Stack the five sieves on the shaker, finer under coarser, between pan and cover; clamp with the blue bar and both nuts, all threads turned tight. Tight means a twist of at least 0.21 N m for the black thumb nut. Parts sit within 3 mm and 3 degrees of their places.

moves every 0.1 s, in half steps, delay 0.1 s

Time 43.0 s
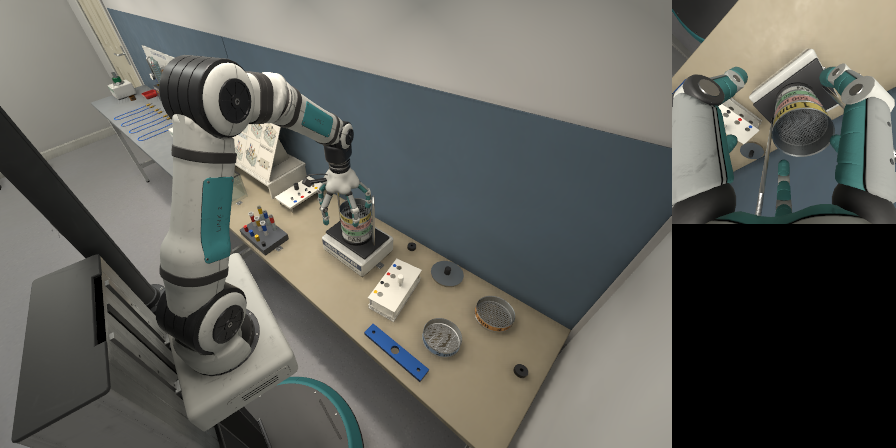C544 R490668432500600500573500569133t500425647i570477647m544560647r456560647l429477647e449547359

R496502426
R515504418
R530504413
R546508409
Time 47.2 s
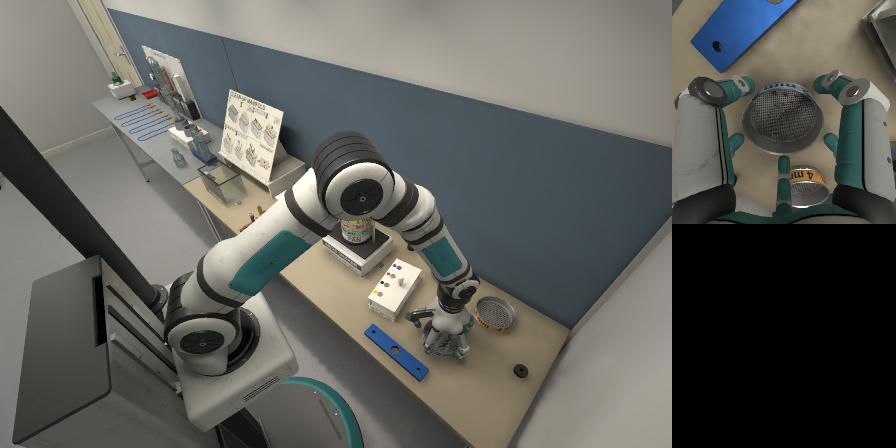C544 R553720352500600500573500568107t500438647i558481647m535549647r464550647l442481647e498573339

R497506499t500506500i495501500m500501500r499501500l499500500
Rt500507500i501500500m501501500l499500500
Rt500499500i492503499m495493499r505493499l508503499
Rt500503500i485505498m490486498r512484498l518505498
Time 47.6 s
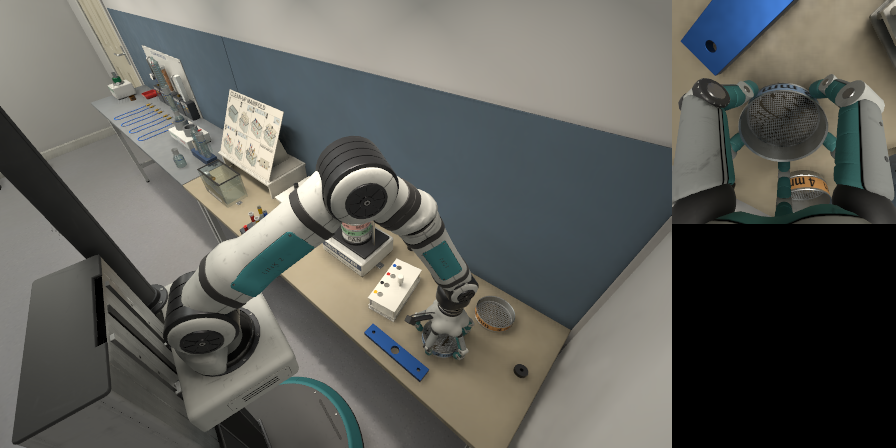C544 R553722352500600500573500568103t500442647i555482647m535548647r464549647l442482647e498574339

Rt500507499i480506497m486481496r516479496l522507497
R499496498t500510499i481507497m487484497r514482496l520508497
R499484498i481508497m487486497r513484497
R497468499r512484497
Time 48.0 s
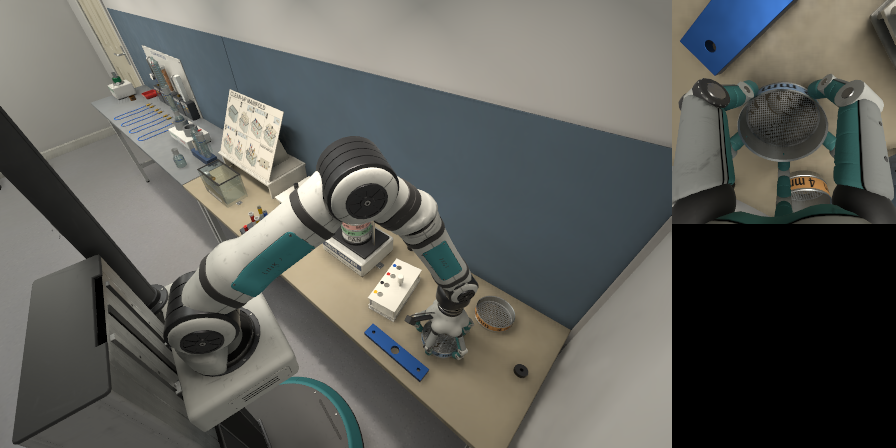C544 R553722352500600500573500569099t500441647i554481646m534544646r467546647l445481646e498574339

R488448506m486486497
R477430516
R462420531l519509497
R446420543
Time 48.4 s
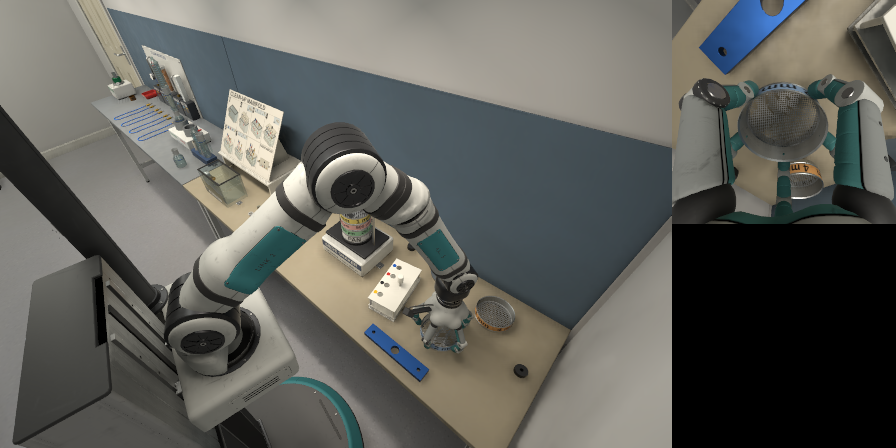C544 R550710355500600500573500568099t500441647i554481646m534545646r466546647l445481646e489563340

R434424552
R429428554
R427432555
R426436558
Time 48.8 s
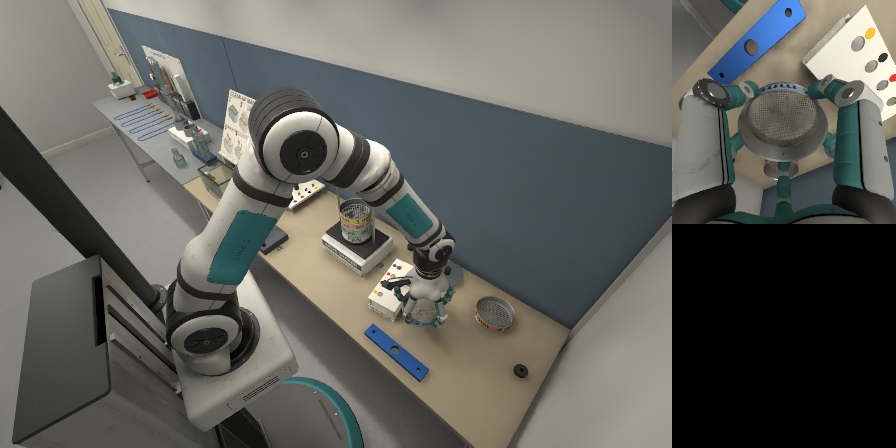C544 R537696364500600500573500568099t500441647i554481646m534545646r466546647l445481646e477554342

R425442561
R425444563
R424448566
R422452567t500509499m486487497l519510497
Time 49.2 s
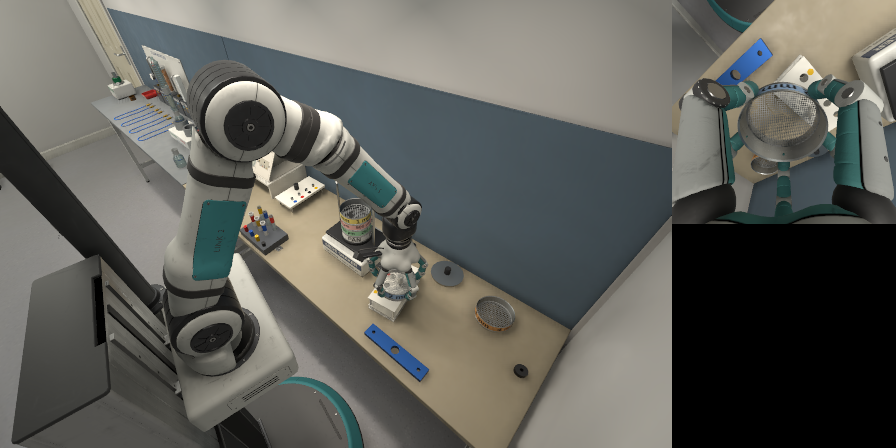C544 R521683378501600500573500568099t500441647i554481646m534545646r466546647l445481646e462545343

R424456570
R427458573
R431460580
R435462585
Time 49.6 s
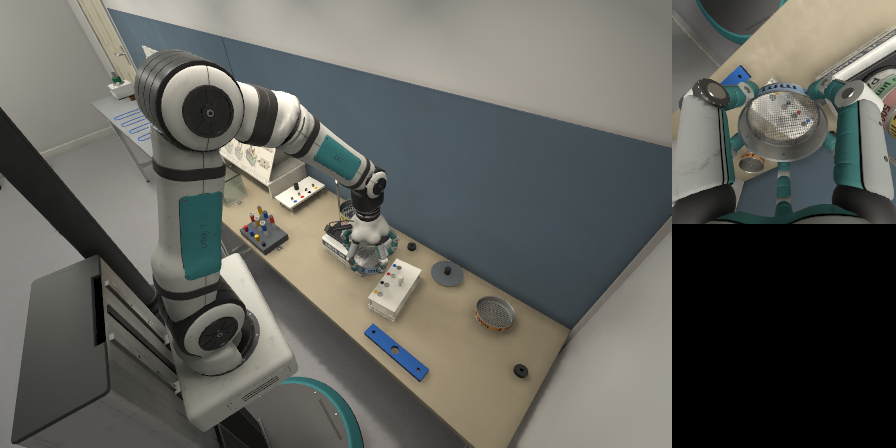C544 R505674393501600499573500568099t500442647i554482646m533545646r466546647l445481646e450542343

R440466589
R445472591
R459476591
R475480587
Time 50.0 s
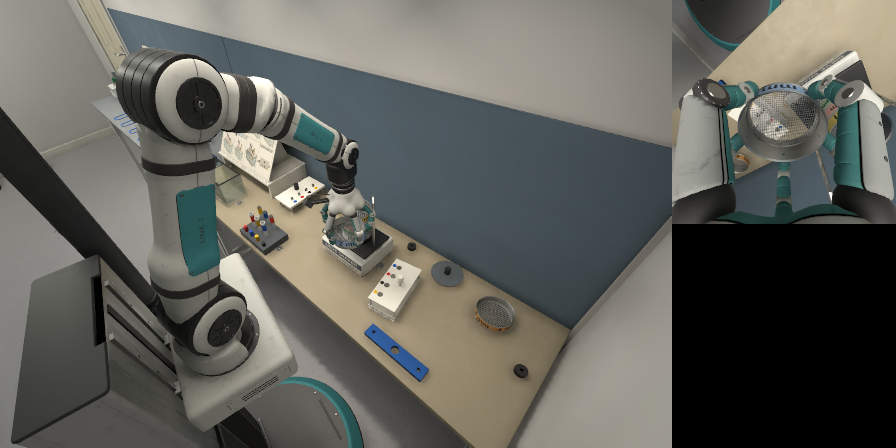C544 R492667412501600499573500568099t500442647i554482646m533545646r466546647l445481646e445541347

R494486580
R511490575
R530494568
R543500559
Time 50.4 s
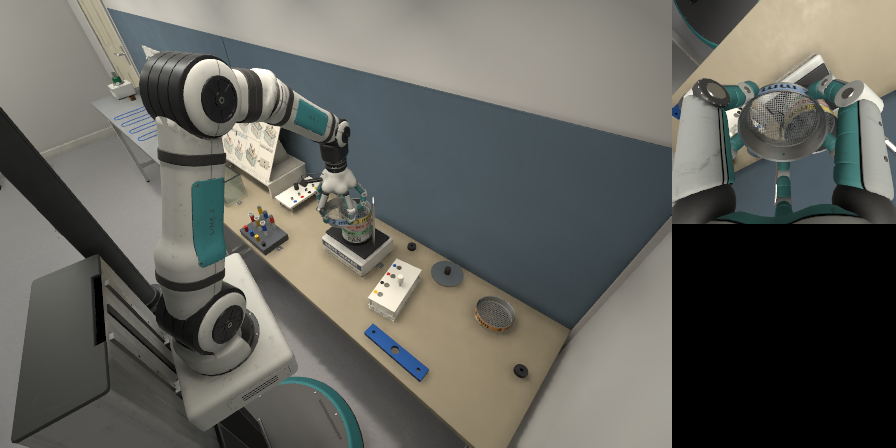C544 R490664430500600499573500569099t500442647i554482646m533545646r466546647l445481646e447545356

R540502538t500508499i482508497m485487497l519510497
R526500520
R512496510
R505496504
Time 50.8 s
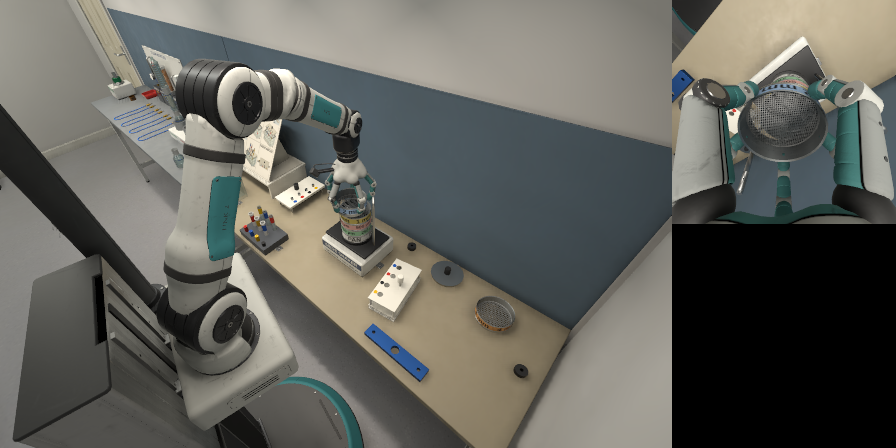C544 R498664440500600500573500568099t500442647i554482646m533545646r466546647l445481646e453551364

hold
hold
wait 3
R500496496m485486497l519511497
hold
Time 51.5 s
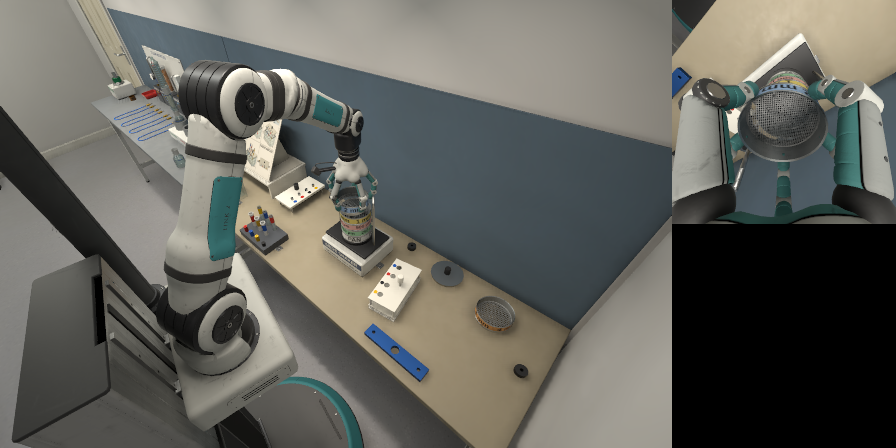C544 R498664441500600500573500569099t500442647i554482646m533545646r466546647l445481646e453551364

hold
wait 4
R503500501
R507504505
R511512508
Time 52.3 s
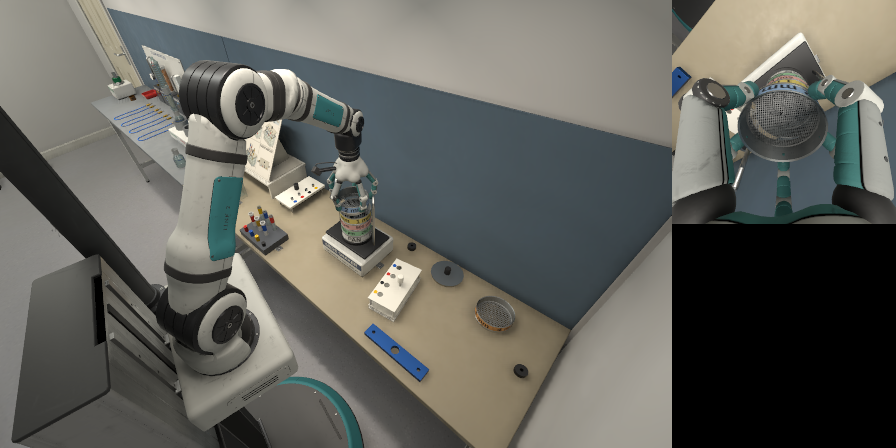C544 R499665441500600500573500569099t500442647i554482646m533545646r466546647l445481646e453551365

R508520507
R504522503
R501518497
R500514496i483507498r514484497l519512497
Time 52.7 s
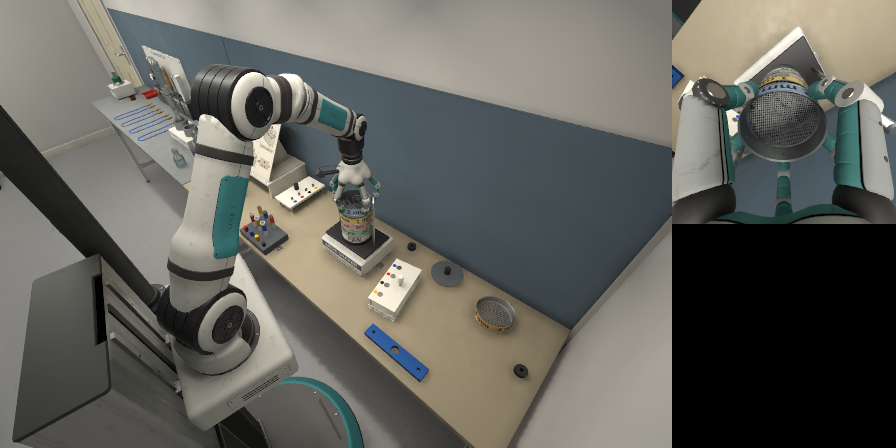C544 R500670443500600500573500569099t500442647i554482646m533545646r466546647l445482646e455554368

R498512496
hold
hold
hold
Rt500505500i487505498m488489498r510488498l514508498
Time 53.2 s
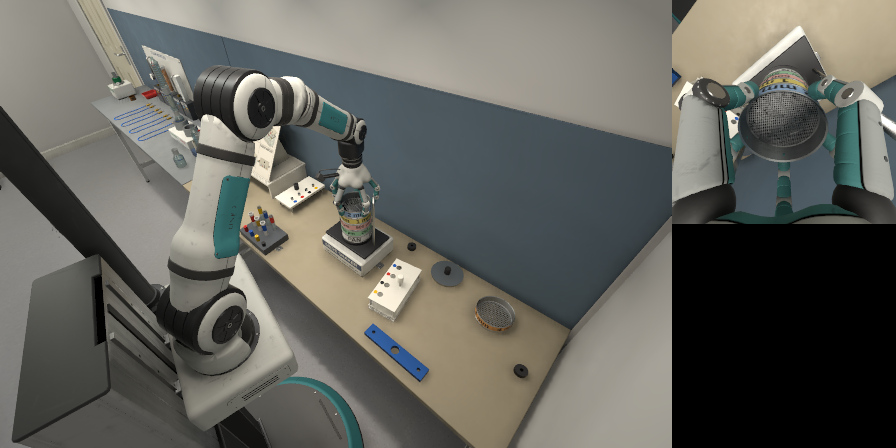C544 R500671443500600500573500569100t500441647i554482647m534546647r466547647l444482646e456554368

Rt500502500i496502500m496496500r503496500l505503500
R501496497t500499500i501500500m500501500r500501500l499500500
hold
R499494498t500499500i501500500m500501500r500501500
R498492496t500499500i501500500l499500500
R498486496t500497500i503499500m502502500r498502500l497499500
R497478495t500494500i507498500m505506500r496505500l493498500
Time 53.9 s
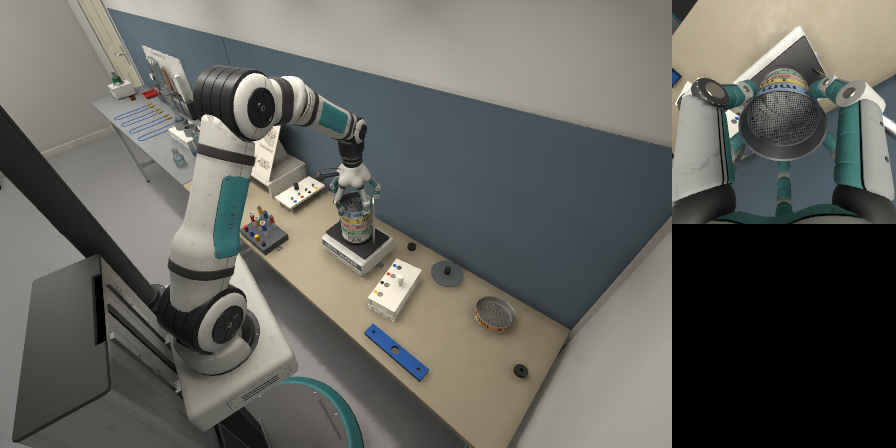C544 R500671443500600500573500569103t500440647i556482647m534548647r465549647l443481646e456554368

R489464488t500491500i509497500m507509500r494507500l491497500
R477456478t500489500i511497500m507510500r494509500l490497500
R459464458t500490500i510497500m506509500r494508500l491497500
R443478441
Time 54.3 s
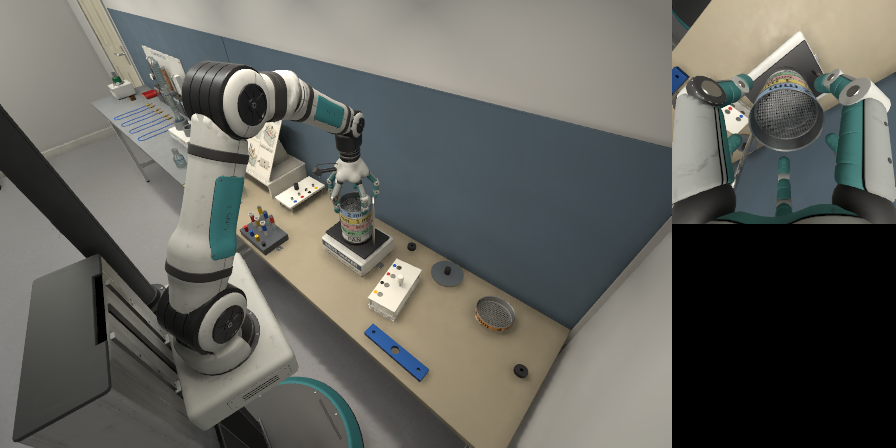C544 R498664441500600500573500568121t500431647i564479647m541555647r460555647l434479647e453551364

R448488432m502503500l497499500
R466494430
R495498424
R517500415
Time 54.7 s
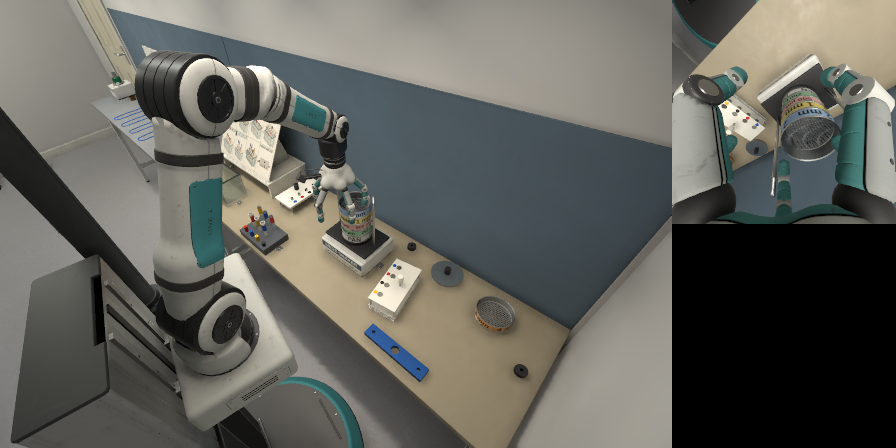C544 R488661428500600500573500569134t500425647i571477647m544561647r456560647l429477647e445544353

R538502411
R556504411
R570506417
R578510424
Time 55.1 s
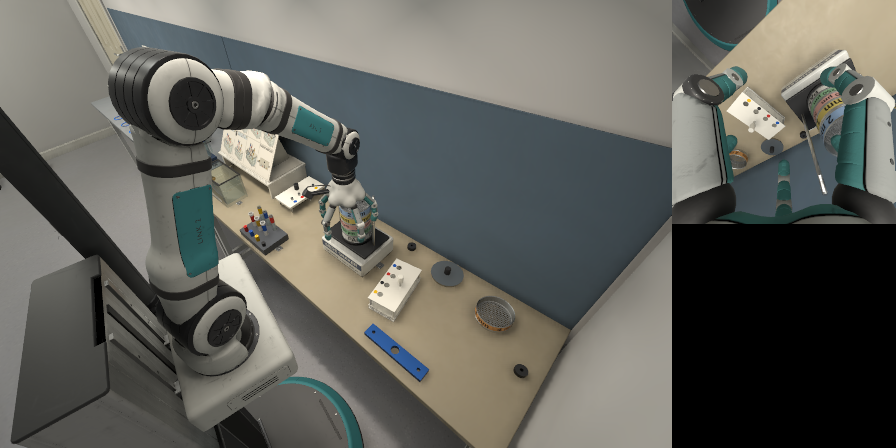C544 R496662410500600500573500569134t500425647i571477647m544561647r456560647l429477647e444541344

R582516431
R587522438
R592526446
R594528452
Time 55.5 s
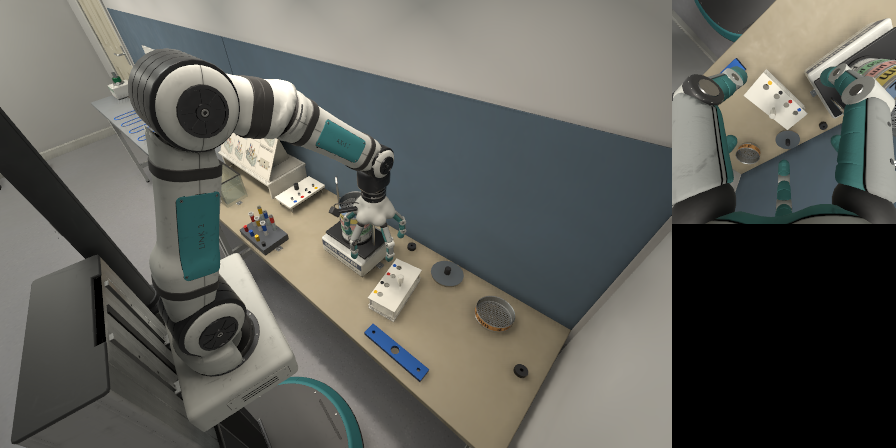C544 R513666395499600500573500569134t500425647i571477647m544561647r456560647l429477647e451542342

R595530458
R595534463
R595536465
R595538465
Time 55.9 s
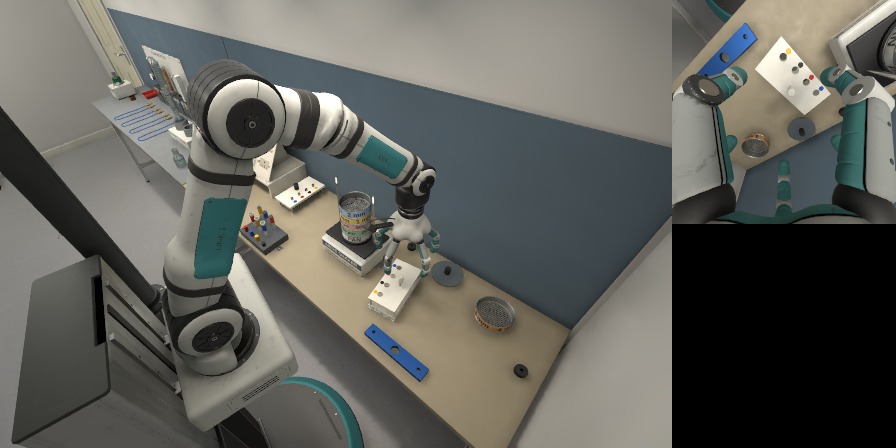C544 R534673386499600500573501569134t500425647i571477647m544561647r456560647l429477647e465547345

R595540465
R593542466
R592542469
R593544471
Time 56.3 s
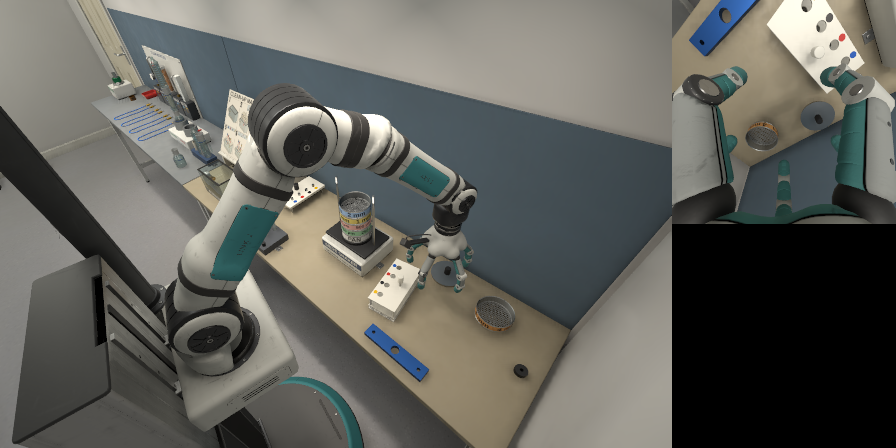C544 R554682379499600500573501569134t500425647i571477647m544561647r456560647l429477647e480557346

R591548472
R591550472
R589552472
R585554472
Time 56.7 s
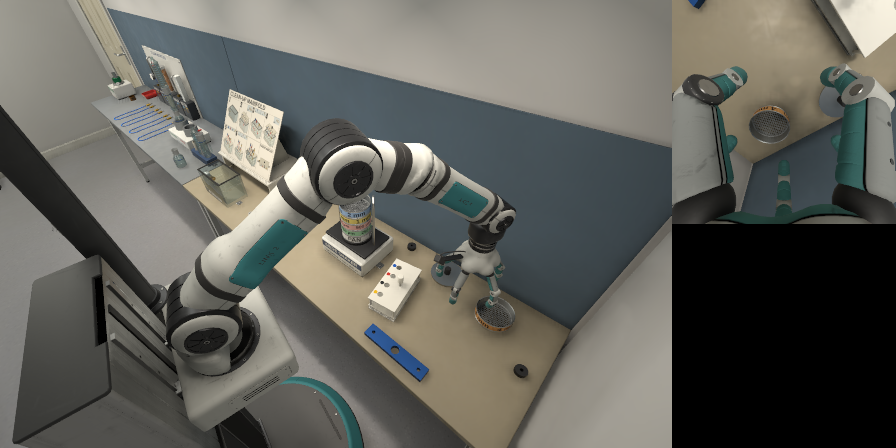C544 R577693372499600500573501569134t500425647i571477647m544561647r456560647l429477647e499576346

R576554477
R564552481
R540540486
R519526493
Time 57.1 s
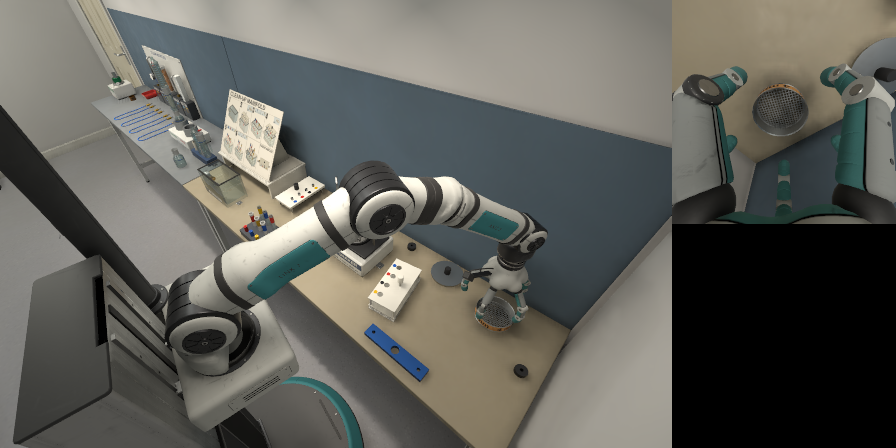C544 R591704368499600500573501569134t500425647i571477647m544561647r456560647l429477647e507590345

R505512497
hold
R500498500
hold
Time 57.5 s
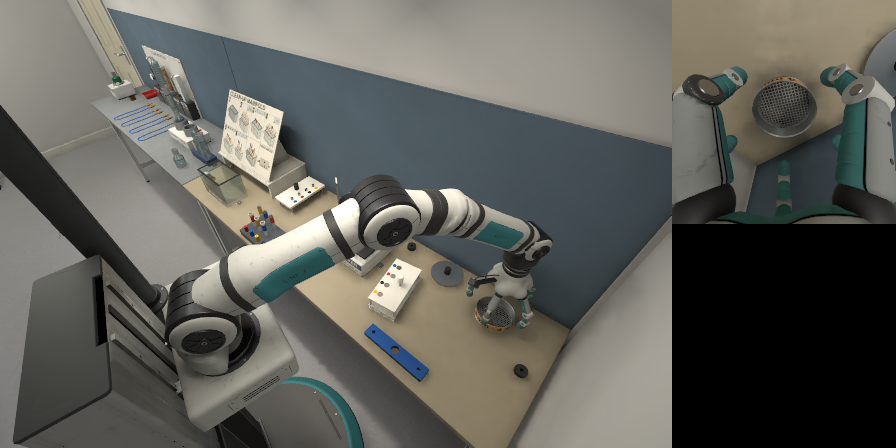C544 R594708367500600500573500569134t500425647i571477647m544561647r456560647l429477647e509594344

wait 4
R497498499
hold
R498498501
hold
hold
R499514498t500505500i499500500m500499500l501500500
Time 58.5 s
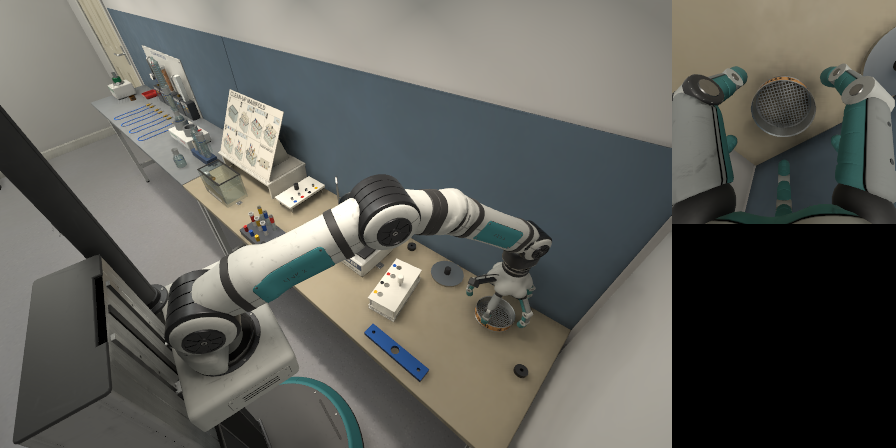C544 R594708368500600500573500569134t500425647i571477647m544561647r456560647l429477647e509595345

R499532498t500508500i496501500m498497500r502497500l505501500
R501548497t500511500i492502500m495494500r504494500l508502500
R502550499t500510500i490503500m494492500r506491500l510503500
R499542498i489504500m493491500r506491500l511504500
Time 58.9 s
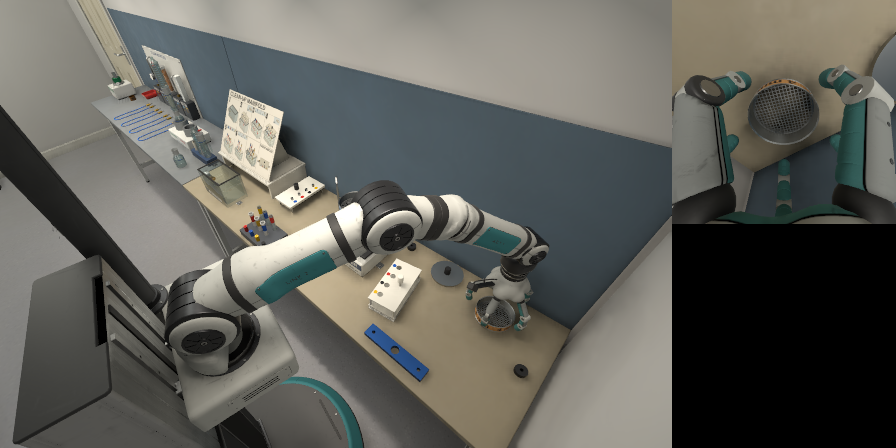C544 R595714368500600500573500569125t500432647i568478647m542558647r458558647l432478647e510599345

R497528499i489504500m494491500r506491500l511504500
R499514498t500503500i490503500m493491500r507491500l510503500
R497506499t500504500i495501500m497496500r503497500l505502500
Rt500506500i500500499m500501500r499502500l499500500
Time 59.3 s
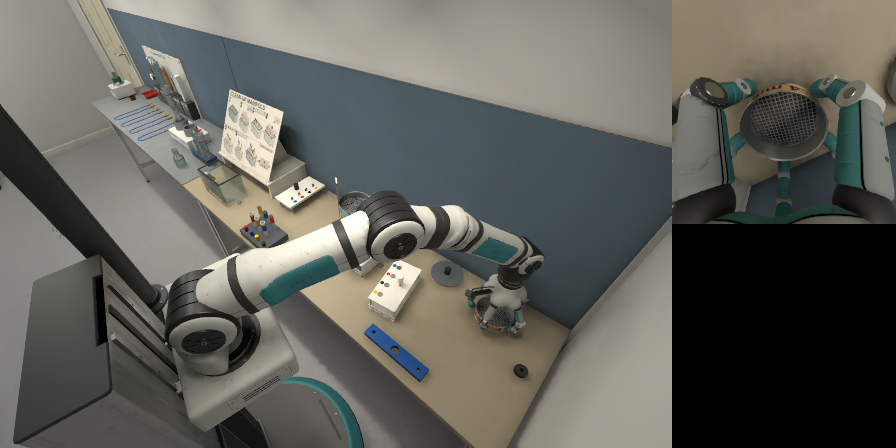C544 R595721368500600500573500569105t500439647i556482647m535548647r465548647l444482647e511604345

R497500499t500496500i498501500m499498500r502498500l503501500
Rt500501500i490504499m493491499r507490499l511503499
Rt500506499i482506498m488484497r512483497l519506497
Rt500511499i479507497m487482497r513482497l521507497
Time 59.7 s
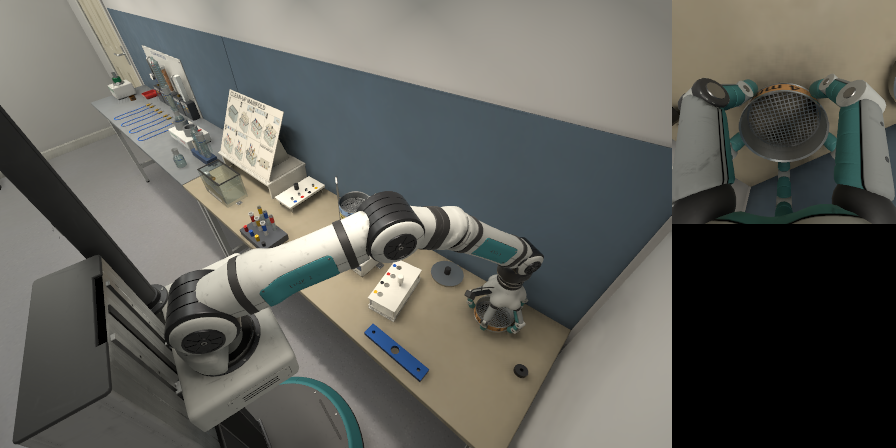C544 R595722368500600500573500569103t500439647i555482646m534547647r465547647l445482647e511604345

R499496498m488484497r512484497
R499484498l520508497
R496468500r512485497
R484446504
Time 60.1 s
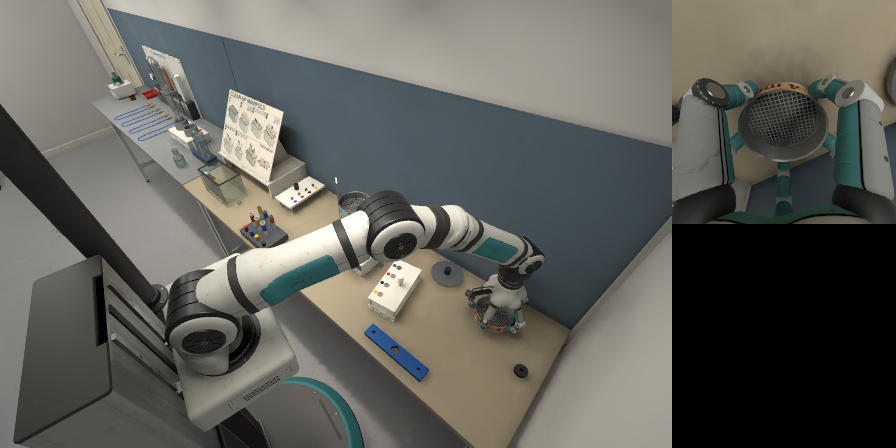C544 R595719368500600500573500569099t500441647i555481646m533545647r466545647l446481646e511602345

R469430509
R447422516
R429422523
R419424526
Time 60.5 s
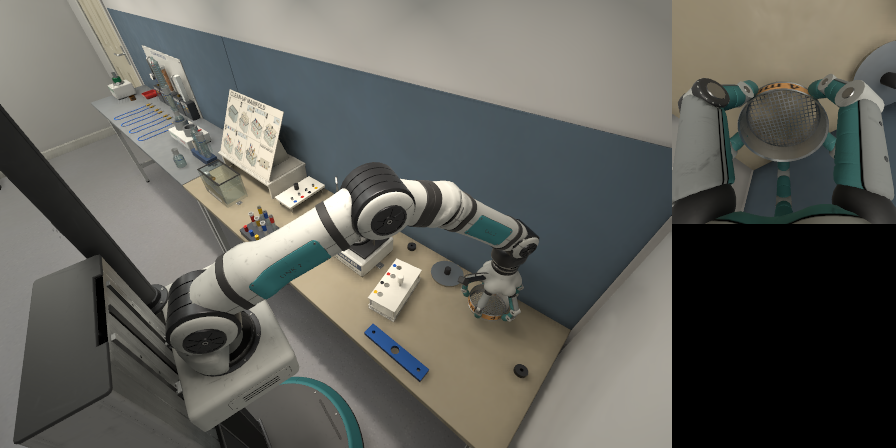C544 R586706370500600500573500568099t500441647i555481646m533545647r466545647l446481646e506589346

R414428526
R411432528
R409434528
R409438528
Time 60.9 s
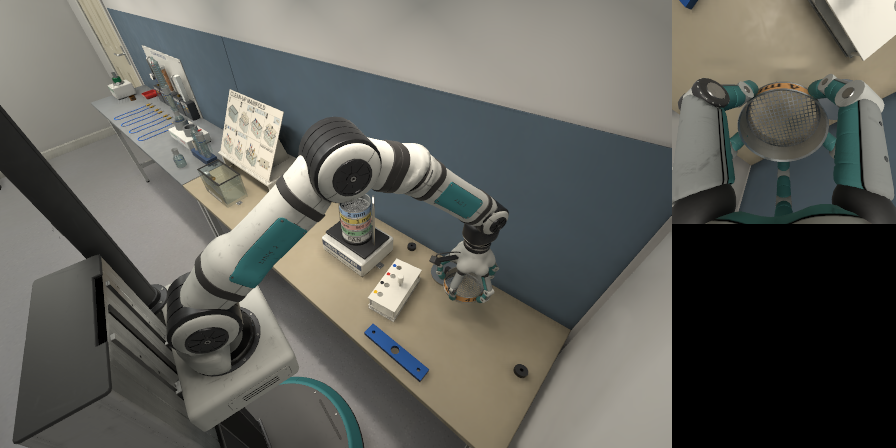C544 R568691376501600500573500569099t500441647i555481646m533545647r466545647l446481646e493569347

R407442529
R406444532
R405446533
R405450533
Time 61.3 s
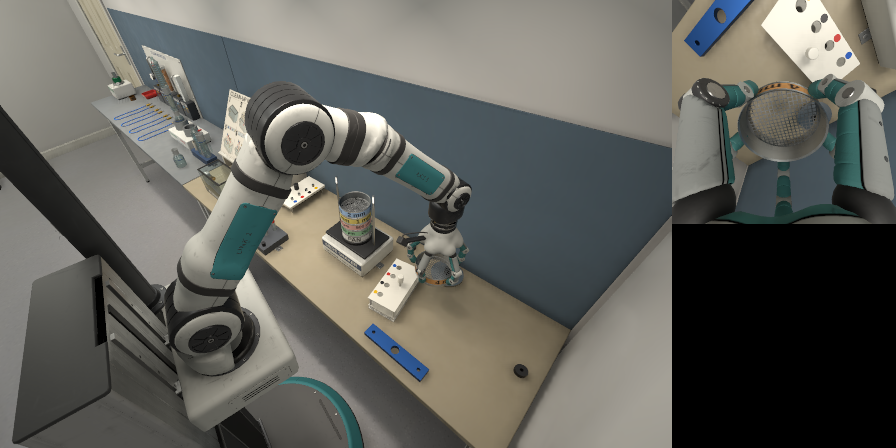C544 R548679383501600500573499569099t500441647i555481646m533545647r466545647l446481646e477555347

R403452534
R404454536
R404458540
R406460546
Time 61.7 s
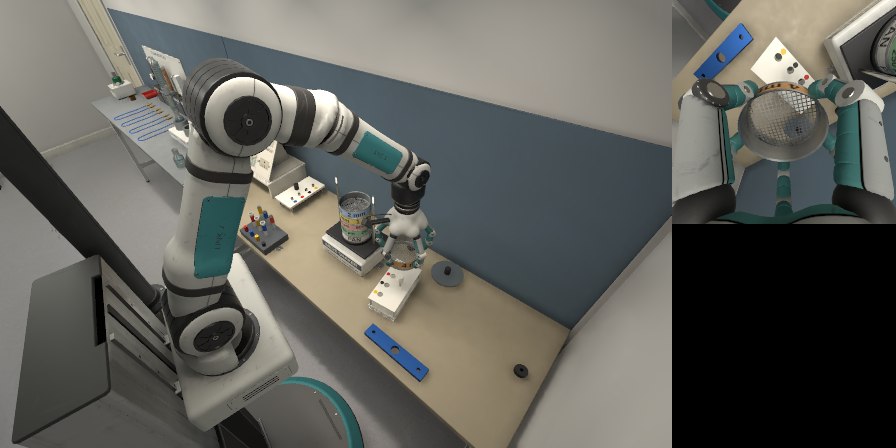C544 R527669391501600500573500568099t500441647i555481646m533545647r466545647l446481646e462546345

R409462551
R410466557
R414470564
R419474570
